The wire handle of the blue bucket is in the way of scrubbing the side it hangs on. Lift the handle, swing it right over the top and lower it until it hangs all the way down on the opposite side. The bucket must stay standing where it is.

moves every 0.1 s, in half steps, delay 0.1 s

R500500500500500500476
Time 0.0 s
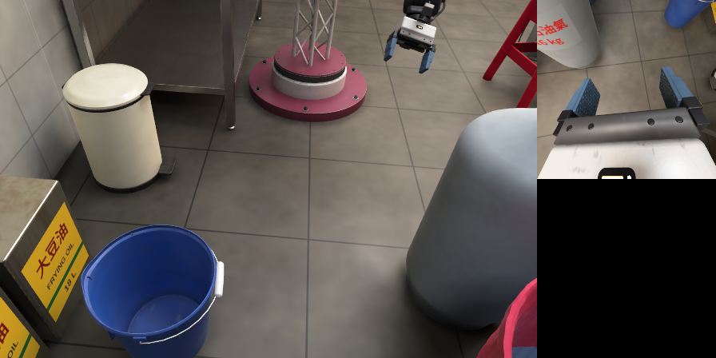C544 R595628500474562426404475513094e596443566

R493502493
R483506483501502501500
R466510466501504504500
R449516446503506506500
R435522432504506507500
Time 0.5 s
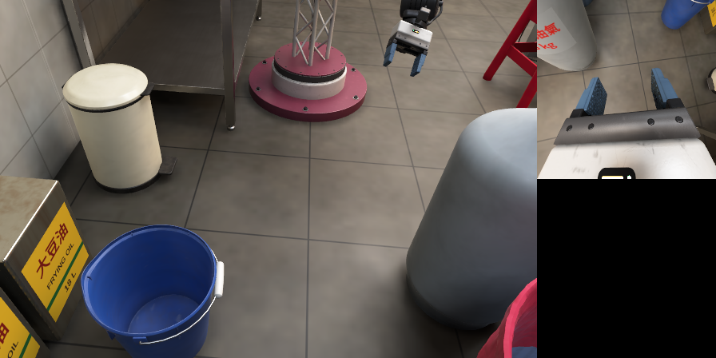C544 R590629494471562427405473515070e593445563

R429524426504506507500
R427524423504506507500
R424526423506506508500
R425526425506506508500
R427524423504504507500
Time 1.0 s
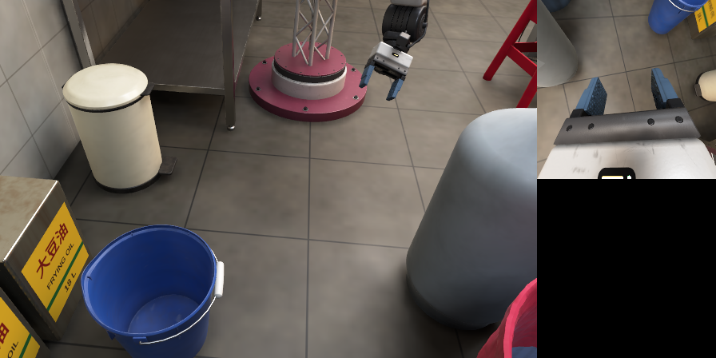C544 R570636474463563432408466518070e580453551

R427524423504504504500
R427524423506504506500
R427526423506504506500
R428526422506504506500
R428526422504502504500
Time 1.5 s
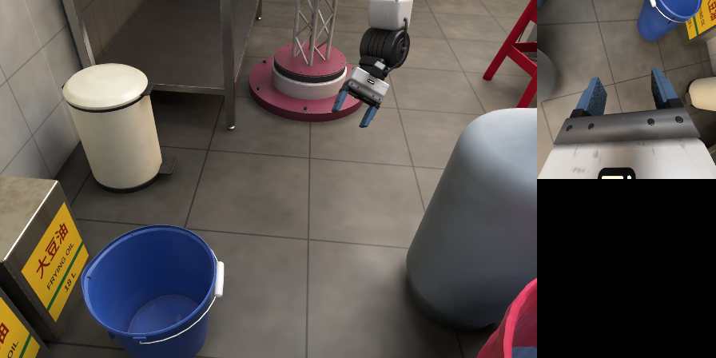C544 R550643453457565437411460520070e567463539

R427526423504502504500
R428526425506502506500
R428526425507500504500
R428526425506500503500
R428526422506500503500
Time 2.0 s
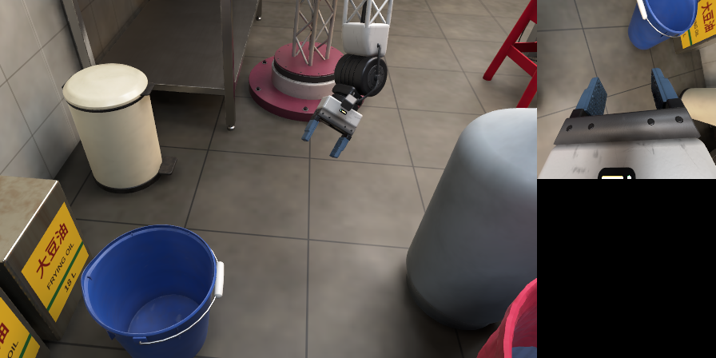C544 R531650433453566441413455519070e554474529

R428530422506500503500
R429530423506498503500
R429530426506498503500
R431530425506496503500
R429532423506496503500
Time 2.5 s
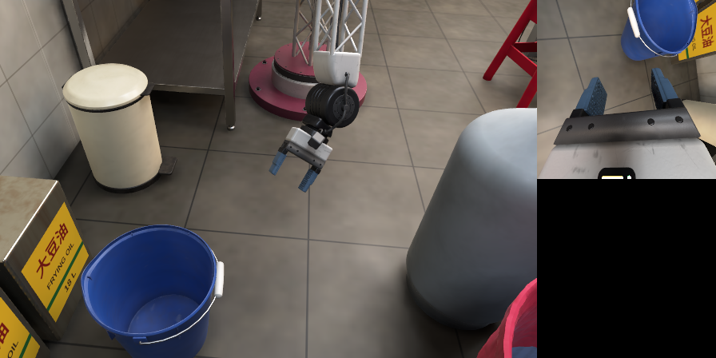C544 R513657414452568444414452516070e541488521

R431532422507496501500
R431534422507496501500
R432536423507494501500
R434542428507490501500e458586489
R437544428506488500500e459598498
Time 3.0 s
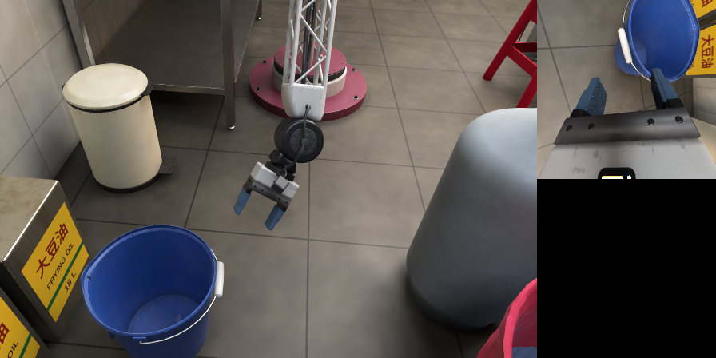C544 R492667391453571447414449508070e529506514

R448542436506488500500e466590500
R462534453506488500500e473568496
R480524472504492499500
R492514486501496499500
R499506493
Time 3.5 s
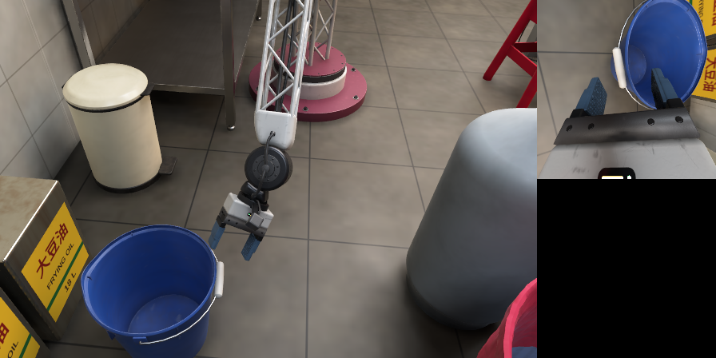C544 R482676379458574447414450498070e521526512

R499502499500498500500
R500500500
hold
hold
hold
R492516500
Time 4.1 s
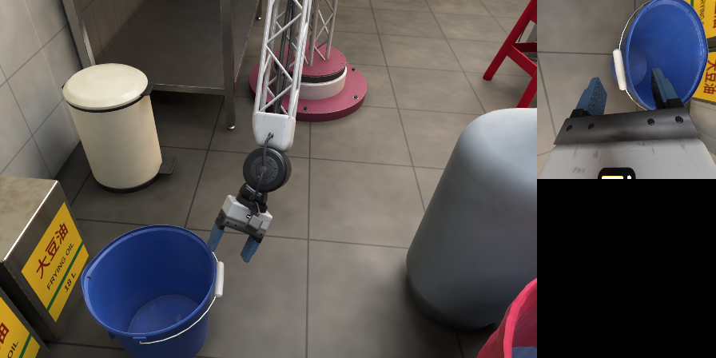C544 R482677378459574447414450496070e521527512

R483534500
R476554501
R472558500
R469558500
R472552500
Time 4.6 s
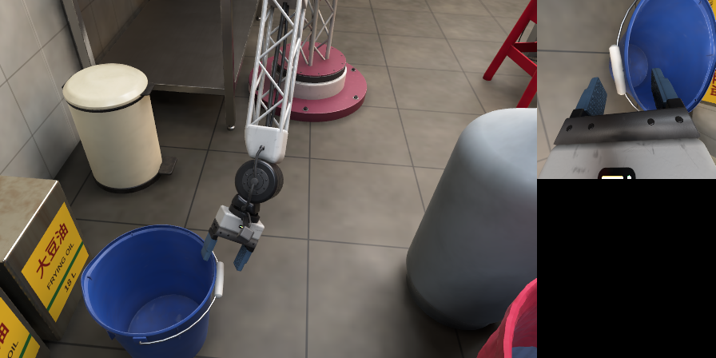C544 R477687378459574447413450497070e518538512

R476538499
R482524499
R487506499
R492490500
R497474500497500500500
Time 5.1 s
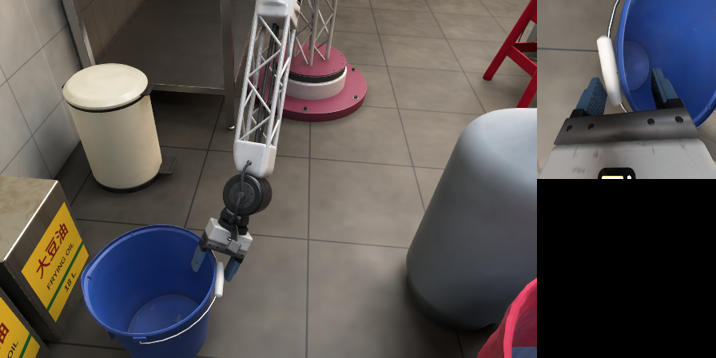C544 R471695378459574447414450497070e515548514

R500462500
R501448499494496500500
R497442500493496499500
R490440501492496500500
R487444501492494500500
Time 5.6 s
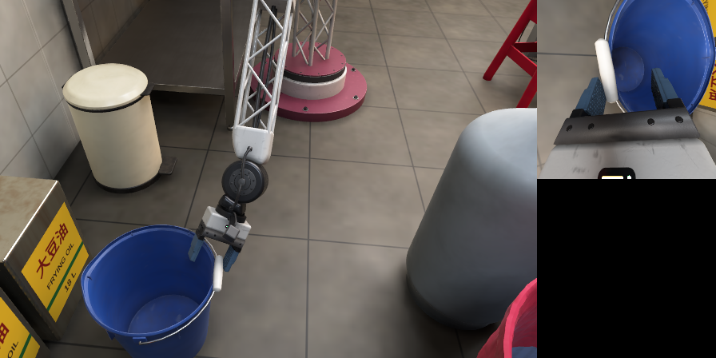C544 R471684378460572443413450497070e514538515

R490466501490494499500
R496486499489494500500
R500502503490494501500
R499496501492496500500
R486478500494496500500
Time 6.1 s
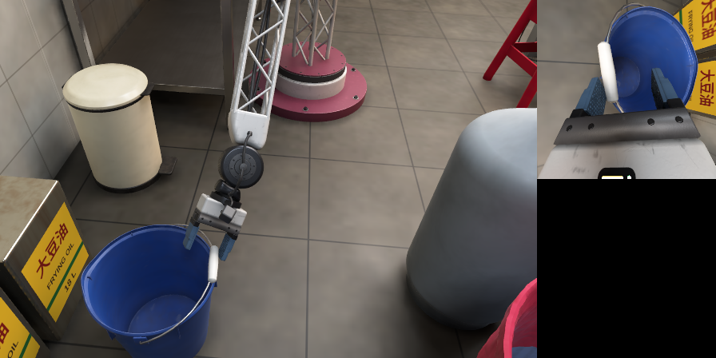C544 R469677378464567435414450497070e513537522

R477466500496498501500
R482470499497498500500
hold
hold
hold
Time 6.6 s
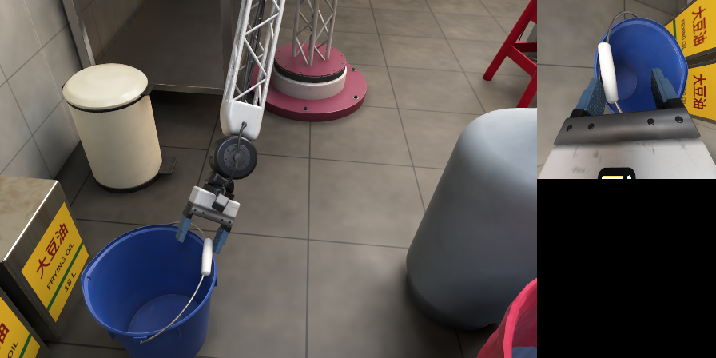C544 R466671378466565432413450496070e512536527

R496494499500502500460
R490484499500502500460
R479474499500500497460
R469468500500500492460
R462466499501500487467
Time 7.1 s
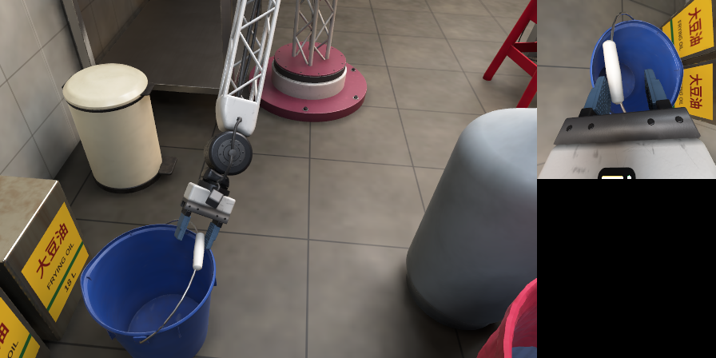C544 R463668378466565432413452497045e510533526

R459468498500500483500
R458476500500500477500
R456480498501500473500
R453484498501500470500
R455488497501500467500
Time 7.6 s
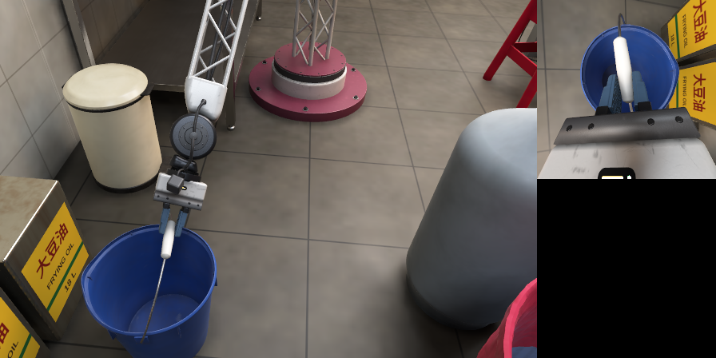C544 R453661378478570432406467497020e501525525

R456492498501500465500
R456494498501500465500
R458498500501498465500
R458502500501500465500
R456506498501500465500
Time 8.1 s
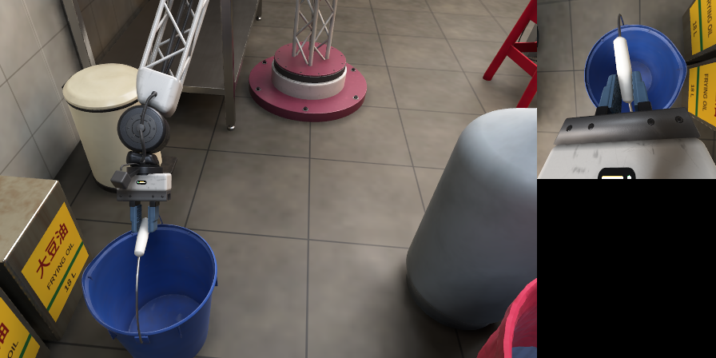C544 R440658377503574433400501496020e486522523

R453510498501500467500
R452514500500500475500
R455518500501500482500
R466518500501500490500
R477514500
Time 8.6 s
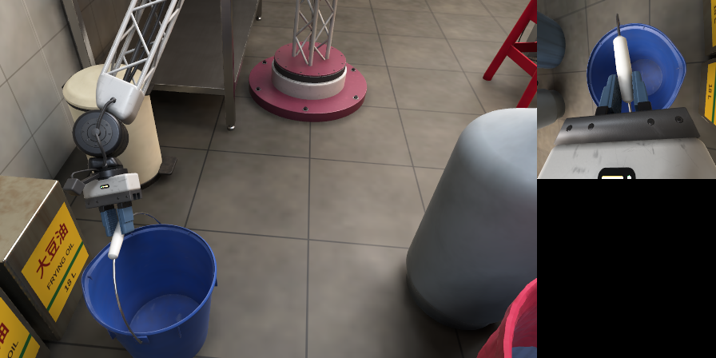C544 R429661377520572434403524497020e475535525

R489508500
hold
hold
hold
R497506500500498497540
R492510500500500497540
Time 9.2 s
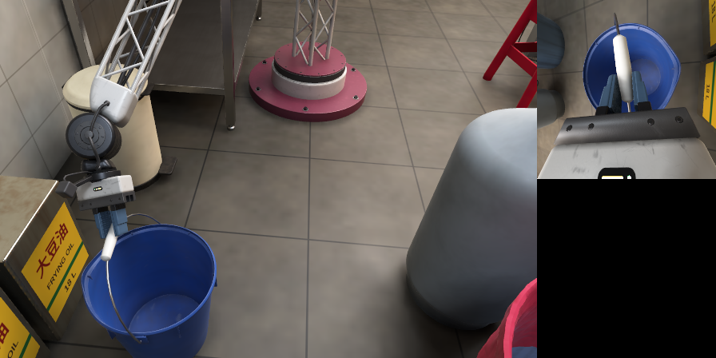C544 R426662377521572434403525497020e474539526

R487516501500500497540
R489518503500502497540
R489524511503506497540
R489526517504512496540
R491532523504518496535
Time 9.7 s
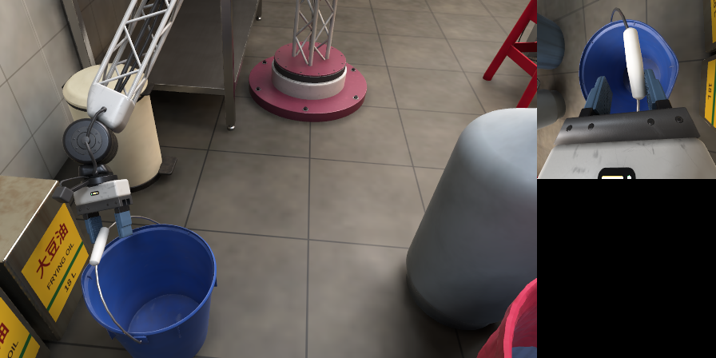C544 R423667378522572434404528499059e472545527

R496536524506522494500
R500532523507528493500
R501528521507530490500
R503524520507532487500
R500518517507534487500
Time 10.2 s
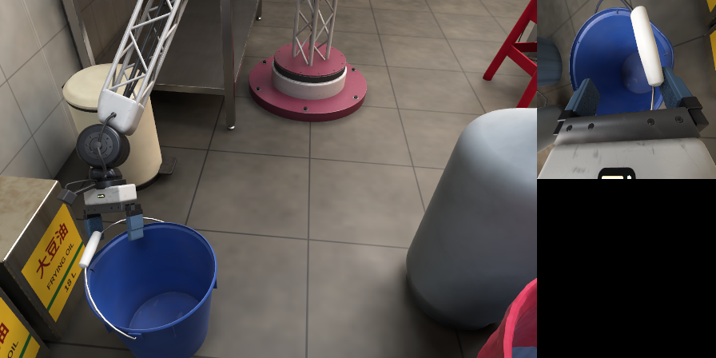C544 R422675384512574434408534521094e472543527

R501514513507532487500
R499510510507526490500
R499508507504514493500
R500502503503506497500
hold
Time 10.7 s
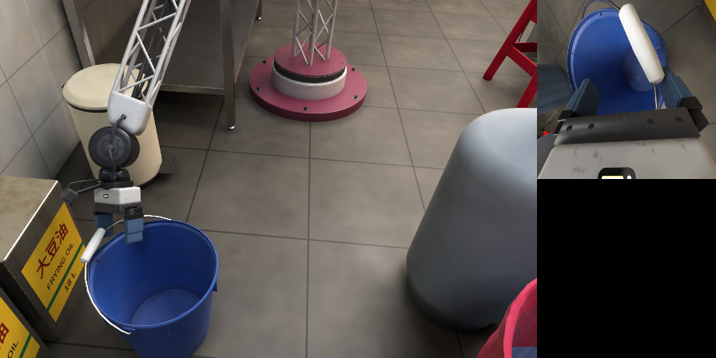C544 R422678387504577436420541544094e473539526

hold
hold
R500500497500490500500
R500500497500480500500
R497500497499472501500
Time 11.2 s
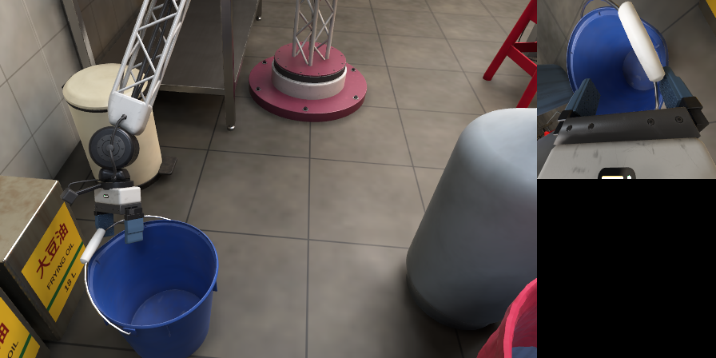C544 R422679387505578437419540543094e473540526

R497498497499470501500
R496498499500472503500
R494496500499476504500
R496498501499484501500
hold
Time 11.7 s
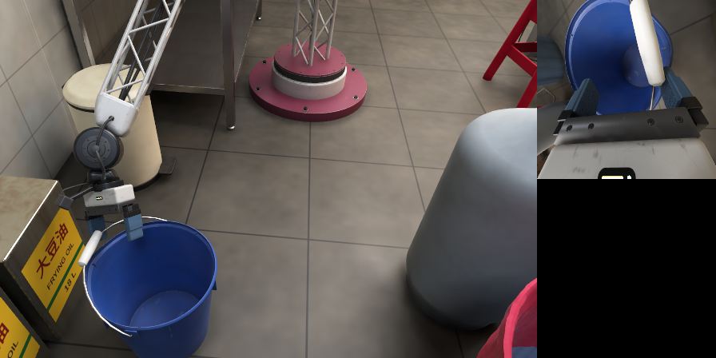C544 R421678387519578440410539522094e470546528

R500498500
hold
hold
hold
R496502501499498501500
R490506501
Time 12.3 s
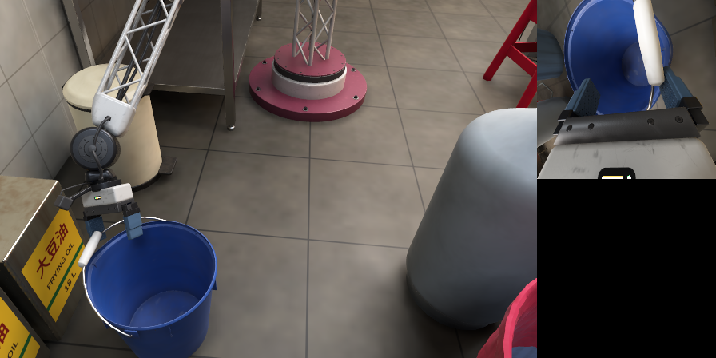C544 R421678387521577440410539519094e470547528

R486514503500496503500
R484520504500496503500
R484526504499496501500
R486528503
R490534501
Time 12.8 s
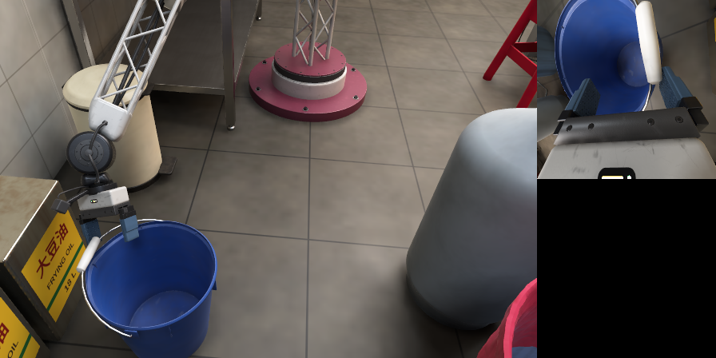C544 R417682388521577440409537516094e469554530

R493538501
R494536500500500500500
R494532500
R496526501
R497520500
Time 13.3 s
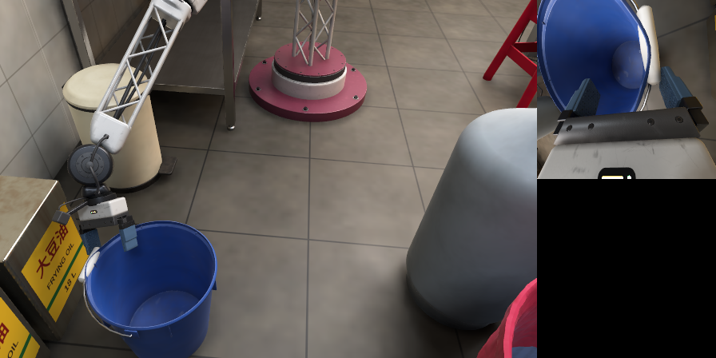C544 R415691388522577440408537515094e469569533

R494510500
R493506501
hold
R497500500
hold
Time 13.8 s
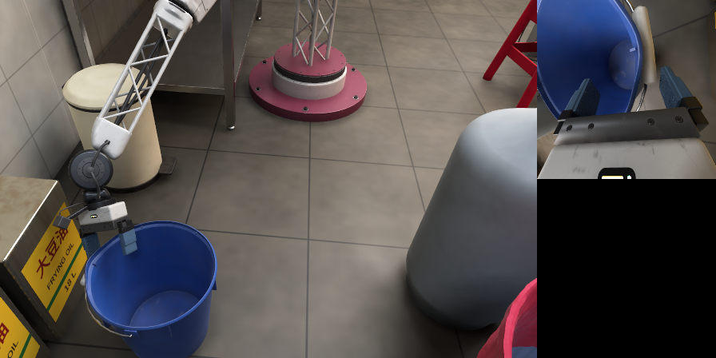C544 R414694388522577440409537515094e469576535

hold
R499490504
R496478513
R497454520e479386479
R501438527e477356474
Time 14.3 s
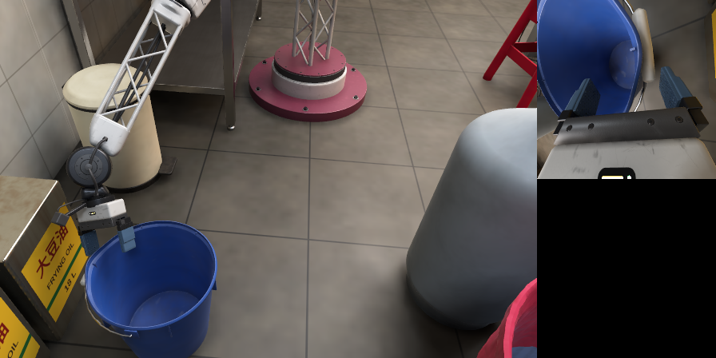C544 R413692389521577440409537515094e468569534

R507418521
R514416517
R520412511
R523414509
R524416501
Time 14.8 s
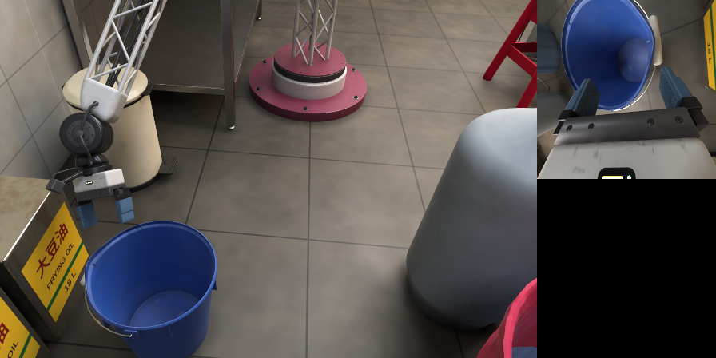C544 R416672395521577440409537516094e465533529

R524422499
R520442497
R514462497
R507482499
hold
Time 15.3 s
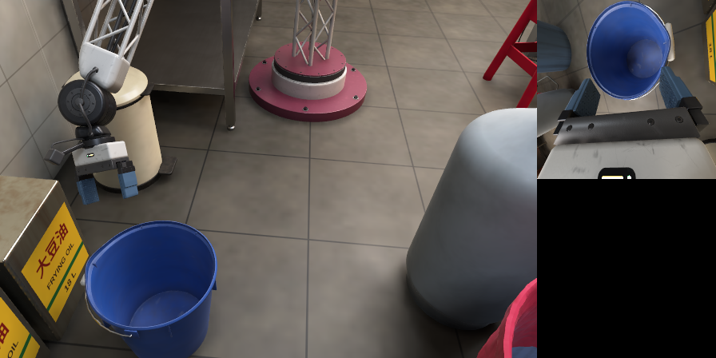C544 R421654395521577440408537516094e467513528

hold
hold
R500500500
hold
hold
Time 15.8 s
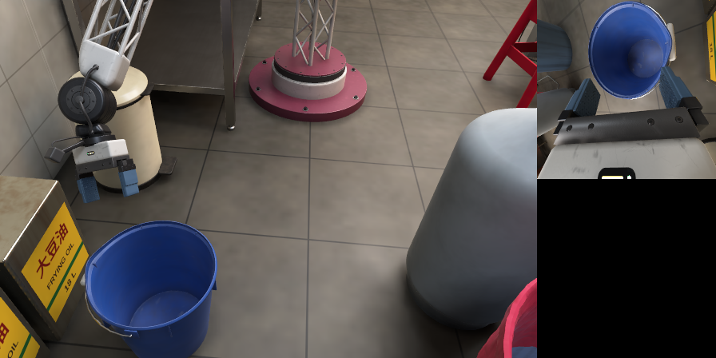C544 R421654395521577440409537515094e467513528

hold
hold
hold
hold
hold
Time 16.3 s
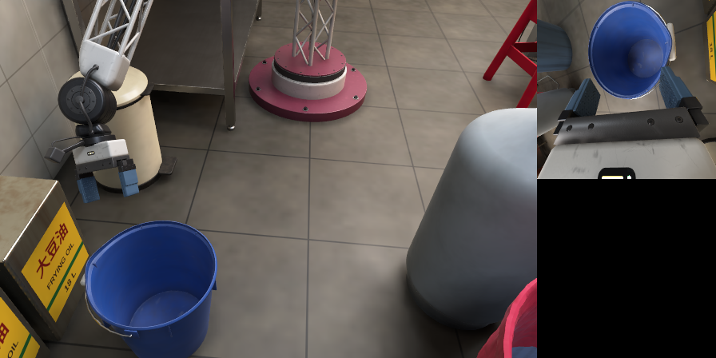C544 R421654395521577440409537515094e467513528

done
